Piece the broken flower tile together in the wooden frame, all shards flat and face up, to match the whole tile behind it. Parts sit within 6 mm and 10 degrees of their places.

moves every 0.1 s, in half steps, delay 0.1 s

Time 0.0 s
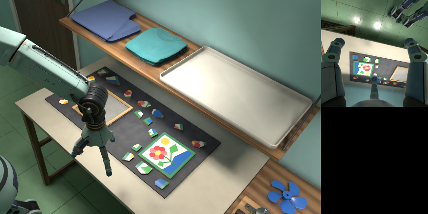C544 R469719417501600500448501585142t500418647i571541647m429541647e392614424

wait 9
R500498500t500501500i499500500m501500500
R500484500t500512500i490494500m510494500
R500472500501500502500
R500472500t500511499i491495499m509495499
R500478500t500507499i491495499m509495499
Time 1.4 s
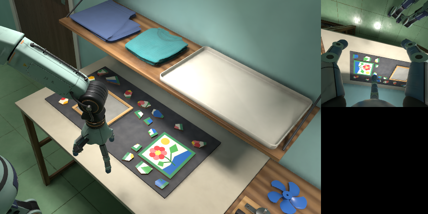C544 R469716417501600500448500585129t500428647i563536647m437536647e391613424

R500488500t500506500i490495500m510495500
Rt500505500i490494500m510494500
Rt500506500i489494500m511494500
Rt500507500i490494500m510494500
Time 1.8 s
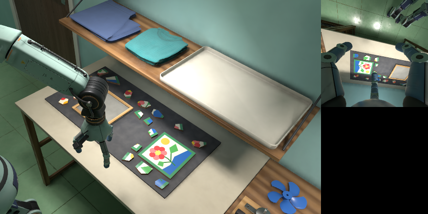C544 R469713417500600500448500585107t500436647i552530647m448530647e390613424

Rt500508500i490494500m510494500
Rt500508500i490494497m510494497
Rt500508500i490494493m510494493
Rt500509500i490494489m510494489
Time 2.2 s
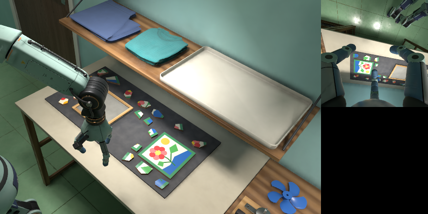C544 R469713417500600500448500585083t500445647i540523646m460523646e390613424

Rt500510499i495497494m505497494
Rt500512494i496498494m504498494
Rt500512490i497498495m503498495
Rt500511488i497498496m503498496
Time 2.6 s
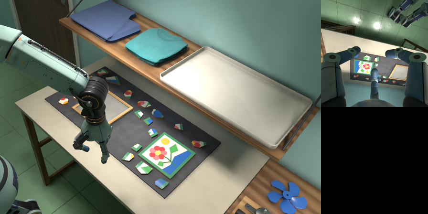C544 R469713417500600500448500585060t500457645i531518637m469518637e390613424

Rt500510495i493496496m507496496
Rt500499501i500500499m500500499
Rt500500499i501500500m499500500 B502496505
Rt500502498i498499499m502499499 B505490513
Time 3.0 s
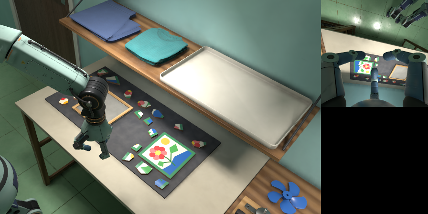C544 R469713417500600500448500585044t500469636i525515632m475515632e390613424

Rt500507498i491495496m509495496 B508483521
Rt500500499i501501501m499501501 B510477527
Rt500498499 B513472532
B515469537
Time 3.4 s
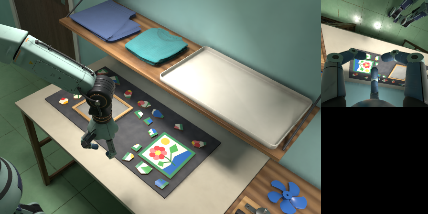C544 R475713419500600500443500582037t500471635i522513630m478513630e396613421

Rt500499499 B516467540
B516467541
B515468540
B514470536
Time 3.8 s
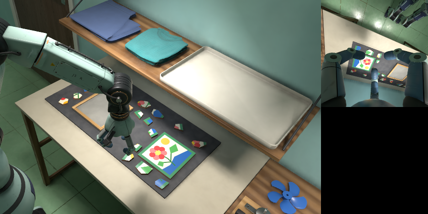C544 R488713423500600500433500575048t500468633i528516633m472516633e409613417

B512474532
B510479525
B507486518
B504492510
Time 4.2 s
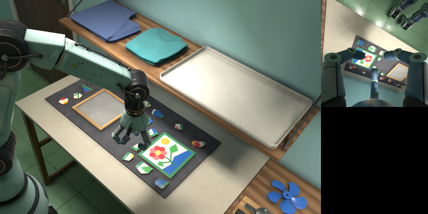C544 R498713428500600500427500568048t500468633i528516633m472516633e420613414

hold
hold
hold
hold
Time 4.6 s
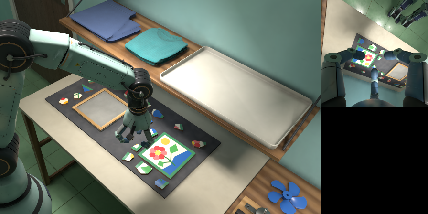C544 R500713430500600500425500567048t500468633i528516633m472516633e422613414

hold
R500502500
R499508498e500508500
R499518498e498520501
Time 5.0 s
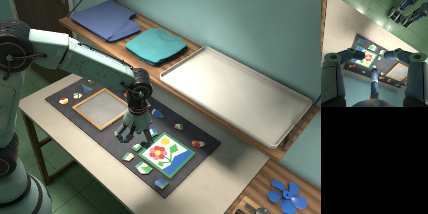C544 R500713430500600500425500567048t500468633i528516633m472516633e422613414

R498528499e498532501
R498532499500500500500e496540501
R500540500e498546501
R501546502e501548502
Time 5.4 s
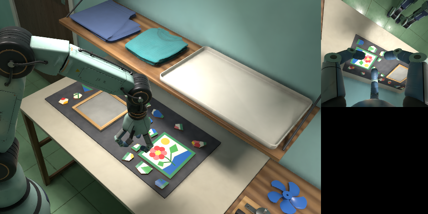C544 R499719429500600500425500567048t500468633i528516633m472516633e422619414

R501550502e502546501
R502546499e502542501
R502538499e500540500
R500536500e498540501
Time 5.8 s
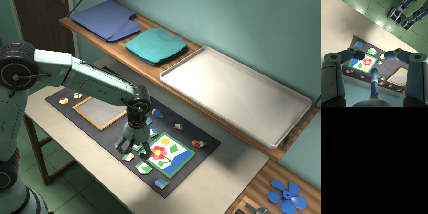C544 R499729430500600500425500566048t500468633i528516633m472516633e422629415

R501538502e498540501
R501542502e501540502
R500542500e501540502
R500540500e501540502
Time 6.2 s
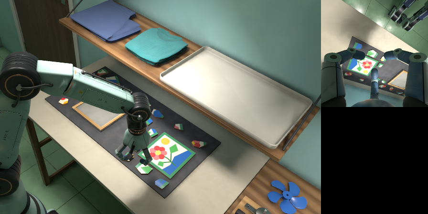C544 R500738430500600500425500567048t500468633i528516633m472516633e422638415

R500540500e501540502
R501544502e501542504
R501540502e499540504
R500544500e501542504
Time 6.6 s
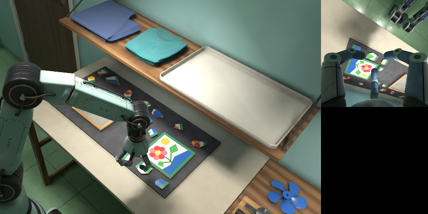C544 R500747430500600500425500567048t500468633i528516633m472516633e422647416

R502540499e499542504
R502542499e500544506
R501542502e500544506
R501542502e500544506
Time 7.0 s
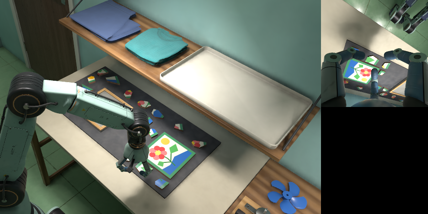C544 R500756430500600500425500567048t500468633i528516633m472516633e422656417

R500540500e498542507
R500542500e498542509
R500542500e498544509
R500540500e498544509
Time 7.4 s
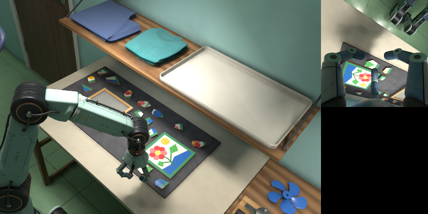C544 R500765430500600500425500567048t500468633i528516633m472516633e422666419

R500540500e498542509
R500538500e498540507
R500536500e498538507
R498534499e495536505
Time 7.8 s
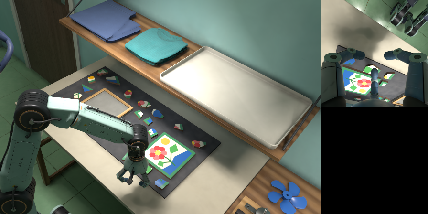C544 R500774430500600500425500567048t500468633i528516633m472516633e422675420

R498526499e495530504
R499518498e499520502
R500510500
R500504500
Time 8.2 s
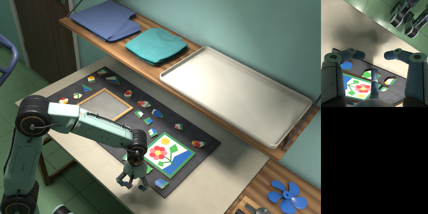C544 R500780430500600500425500566048t500468633i528516633m472516633e421681421

hold
hold
R501504512500506500500
R503506526500514500500
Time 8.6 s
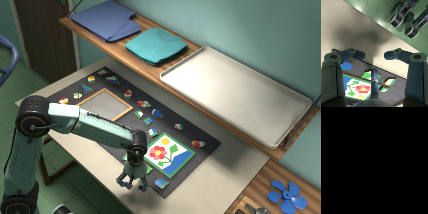C544 R500780430500600500426500567048t500468633i528516633m472516633e421681421

R505508542500522500500
R507510554500528500500
R507512571500536500500
R508512581500542500500
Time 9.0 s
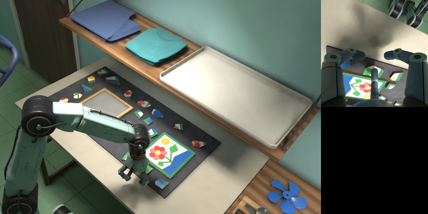C544 R501782440500600500439500579048t500468633i528516633m472516633e423682423

R508510589500546500500
R509508593499548498500
R511508592501550498500
R511506592502550499500
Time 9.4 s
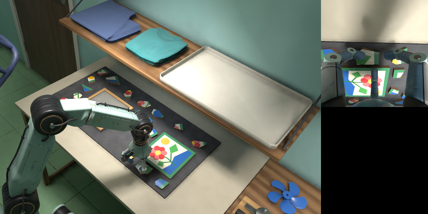C544 R503784460500600499470501595048t500468633i528516633m472516633e429686428

R509504593502550499500
R509502593502548499500
R510500595502550499500
R511500592502550499500
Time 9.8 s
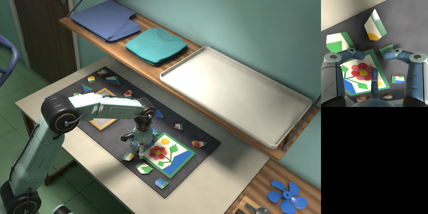C544 R505785480500600499507501600048t500468633i528516633m472516633e436691435

R512500594500550500500
R510502595500550500500
R509502593502548499500
R511500590501548498500
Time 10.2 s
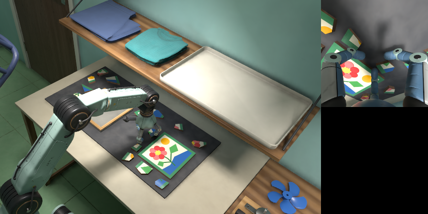C544 R507785501500600499544501590048t500468633i528516633m472516633e442700445

R510502589501546498500
R509502585502544499500
R507500571502538499500
R508502558502530499500
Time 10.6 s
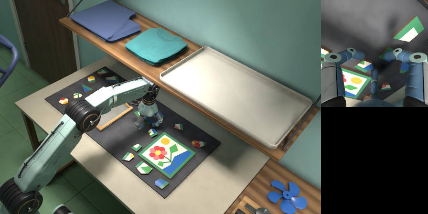C544 R509785520500600500571500570048t500468633i528516633m472516633e448713457

R504502538500520500500
R502502522500512500500
hold
hold
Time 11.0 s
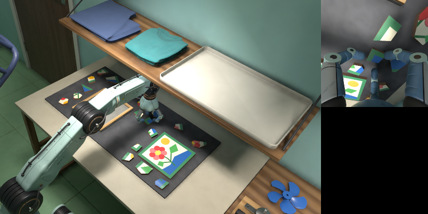C544 R510785527500600500580500560048t500468633i528516633m472516633e451723463

hold
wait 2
R499506502
R499514504
R499520502
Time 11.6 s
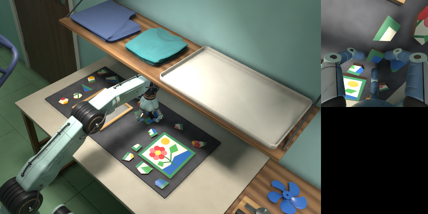C544 R510785527500600500580500560048t500468633i528516633m472516633e451723463

R499522502
R501520502502500499500
R500518500
R500512500
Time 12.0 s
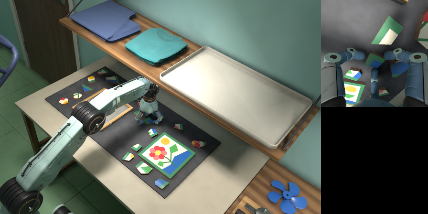C544 R510790528500600500580500560048t500468633i528516633m472516633e451724463

R500508500
hold
hold
hold
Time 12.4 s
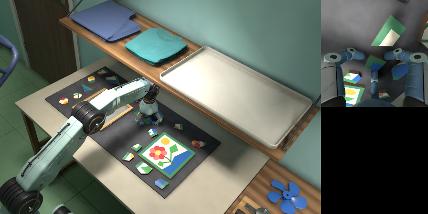C544 R510791528500600501580499560048t500468633i528516633m472516633e451723463

hold
Rm499500500
hold
hold
R500498500
R500494500
R500494500
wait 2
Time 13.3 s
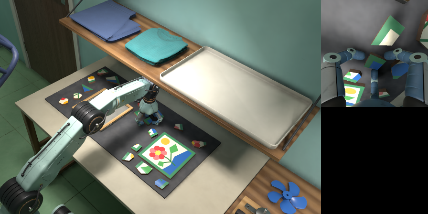C544 R510791528500600501580500560048t500468633i528516633m472516633e451723463

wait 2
Rt500504500i496497500m505497500
hold
Rm504498500
Rt500505500i495497500m505497500
Rt500507499i499500499m500500499
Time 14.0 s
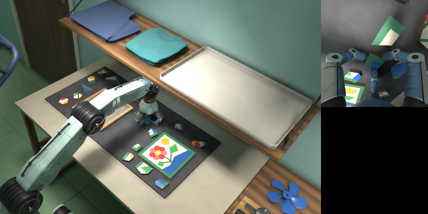C544 R510791528500600501580500560041t500472633i525514633m476514633e451723463

hold
Rt500499499i497499499m502499499
Rt500500498i493496497m508496497
Rt500502498i490495496m511494496
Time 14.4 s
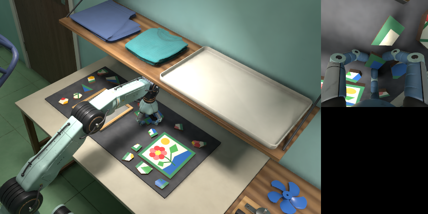C544 R510791528500600501580500560037t500477633i524514633m475514633e451723463

Rt500505497i491495495
R500498500i490496495
R500496500t500504498m510496495
R500492500
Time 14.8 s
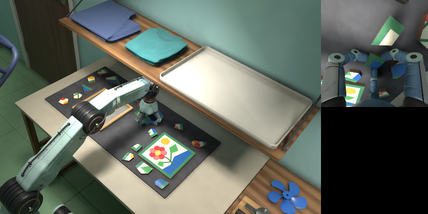C544 R510790528500600501580500560035t500476631i523512633m476512633e451723463

R500488500i489497495
R498482501m511496495
R496478501t500504498m511496494
R488480501
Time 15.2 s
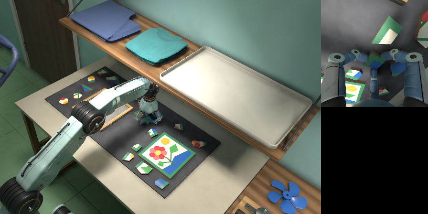C544 R509788528500600501580500560034t500477631i523511633m476512633e451723463

R478490504500498500500m512496494
R460492507i489496494
R441490510500498500500
R421486514500496500500t500505499i488496494m512495494
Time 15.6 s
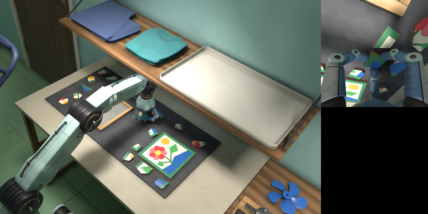C544 R504785529500600501579499561034t500477631i523511633m477512633e448719462

R401488519500494500500
R391492520500494500500t500505498i487496493m513495493
R381496520500494500500
R381498520498494501500
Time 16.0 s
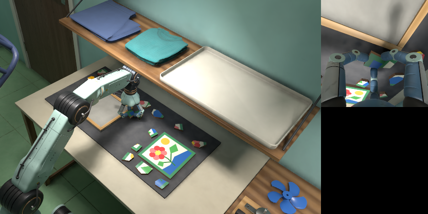C544 R484783533501600501577499564034t500477632i523511632m477512633e437707460

R378498523499494502500
R382500522501494502500
R383500520500494500500
R382498522500494500500
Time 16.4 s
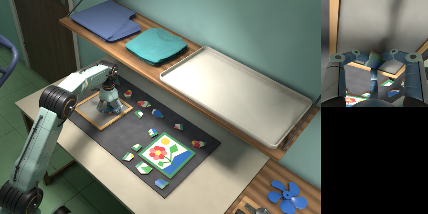C544 R458783537501600500574499567034t500477632i523511632m477512632e426700459

R386500521501494502500
R400500519501494502500
R417500515
R441500510501498502500
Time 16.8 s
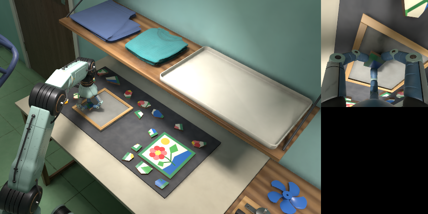C544 R433783542501600501571499570034t500477632i523511632m477512632e417698459

R465500508501498502500
R483500505
hold
R498500501i486497493
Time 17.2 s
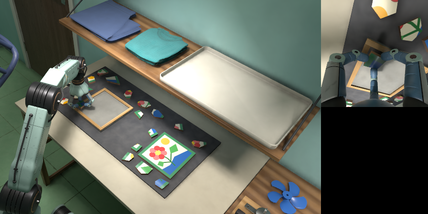C544 R424783544501600501570499571034t500477632i523511632m477512632e415698460

hold
hold
hold
R502504499500494500500
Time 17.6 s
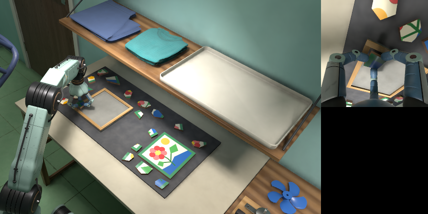C544 R424783544500600501570499571034t500477632i523512633m476512632e415698460

R502510499500490500500
R500514500
R500514500500498500500m514496493
R500512500
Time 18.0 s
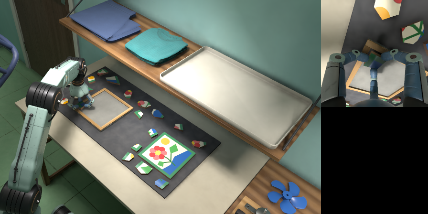C544 R424785544500600501567499574034t500477632i523512633m476512632e415698460

R499510498
R498508499
R496504499
hold
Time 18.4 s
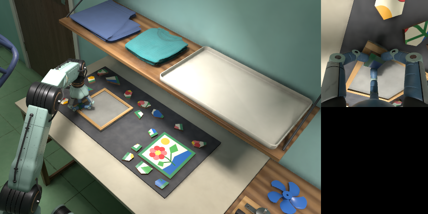C544 R424787544500600501567499574034t500477632i523512633m476512632e415698461

hold
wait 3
Rt500502499i493499497m508498497
Rt500500501i499500500m501500500
R500496500t500498500i502501500m498501500
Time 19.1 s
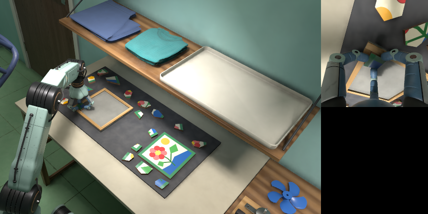C544 R424787544500600501567499574034t500477632i523512633m476512633e415698461

R500490500t500495500i504502500m496502500
R500484500t500491502i509506505m491505506
R502480499t500489505m493505505
R503484503t500492505i505504504m496504504
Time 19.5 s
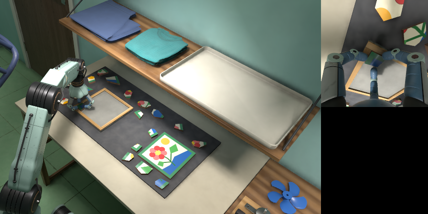C544 R424785544500600501567499574043t500472632i527514634m472514634e415698460

R505490505
R510496508500496500500
R518498512500492500500
R533500522500490500500t500499500
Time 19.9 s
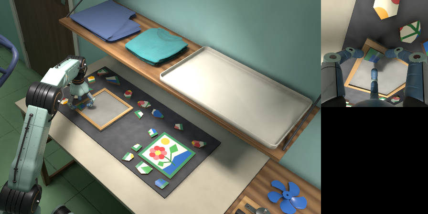C544 R425783545500600501566499575056t500465637i531518638m468518638e415698461

R546502533500486500500
R559502542500480500500
R569500547500478500500
R572500549500478500500
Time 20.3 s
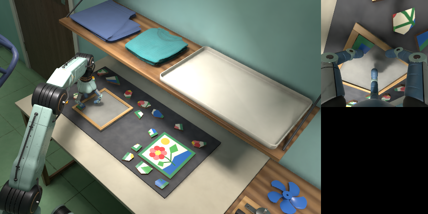C544 R434783551500600501557499582057t500464637i531518638m468518638e418705467

R569502547500478500500
R559502542502480499500
R546502533502484499500
R531500521502490499500
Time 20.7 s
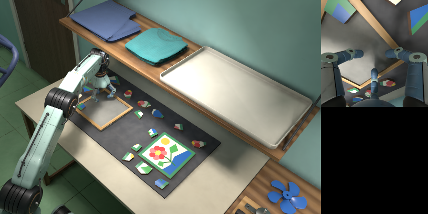C544 R449783561499600501543500590057t500464637i531518638m468518638e424720477

R518500512500494500500
hold
R502502501
hold
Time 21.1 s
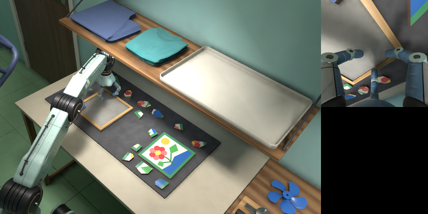C544 R454783564499600501538500593057t500464637i531518638m468518638e426729482

hold
B503502500
B510508500
B521515500
B531522500
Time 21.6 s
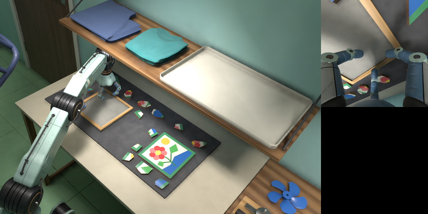C544 R454782566499600501538499592057t500464637i531518638m468518638e426729484

R501502504 B539528500
B543531500
B544532500
B540529500
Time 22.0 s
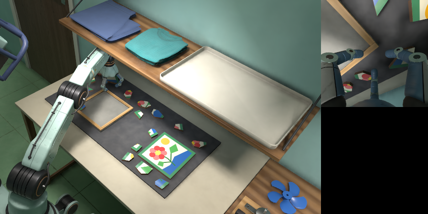C544 R456782586499600501538499592057t500464637i531518638m468518638e429729503

B535525500
B526519500
B517513501
B507505501
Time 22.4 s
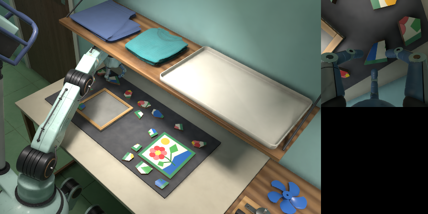C544 R458783605499600501538500592057t500464637i531518638m468518638e431729522

hold
hold
hold
hold
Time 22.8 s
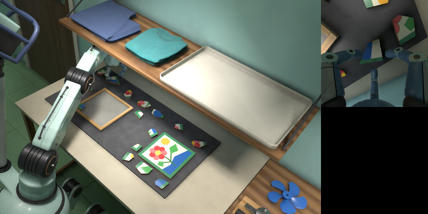C544 R458782607499600501538499593057t500464637i531518638m468518638e431729524

hold
R501508498
R503516495500502500500
R503520495
